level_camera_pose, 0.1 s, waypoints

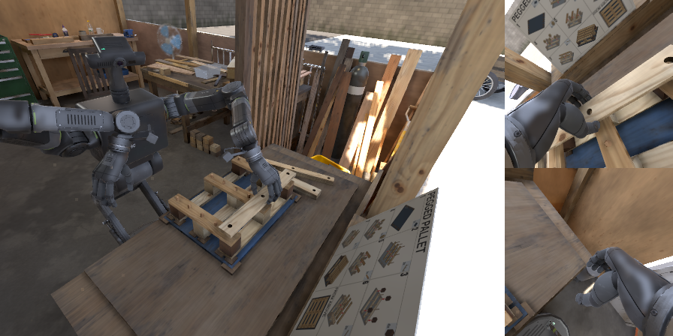R -375 516 556, 0 100 0, -27 0 -96, 62, tips 15 8 125, 21 85 126, 4 85 126, -12 85 122, -27 88 109. L 65 565 630, 0 100 1, -79 0 61, 45, tips 15 -18 124, 21 -77 125, 4 -77 125, -12 -77 122, -28 -74 110. Base. Camera 726, 3 58 82, 100 -5 0
R406629389500600500473500404062t500500500i500500500m500500500r500500500l500500500 L516641408500600501421500561045t500500500i500500500m500500500r500500500l500500500 B500500500

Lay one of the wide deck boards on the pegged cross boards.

L517641408500600500421500561029t501477495i500511498m500508498r500504499
